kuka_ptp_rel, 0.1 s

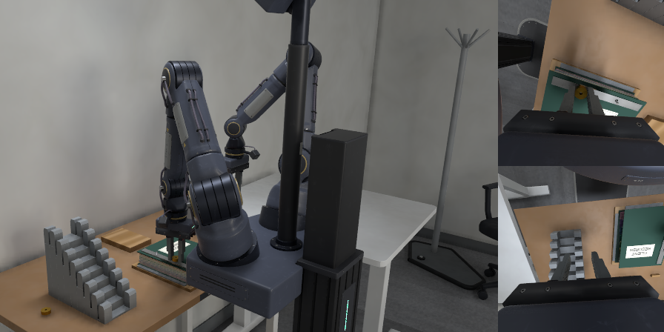R joints -18 11 -12 133 -27 42 27, 307 -201 211, 0 0 -100, -2 100 0, 40. L joints -42 50 -25 133 3 8 -53, 292 96 79, 0 0 -100, 96 27 0, 23. Torso joints 576. Base. Camera -647 1079 746, 55 -79 -27, -81 -58 4

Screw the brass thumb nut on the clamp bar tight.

R: PTP_REL {A1 -0.02, A2 -0.06, A3 0.02, A4 -0.01, A5 0.02, A6 0.08, A7 -0.01}
L: PTP_REL {A1 -0.23, A2 0.00, A3 0.05, A4 -0.03, A5 -1.74, A6 0.17, A7 -10.20}
L: GRIP(0.3)
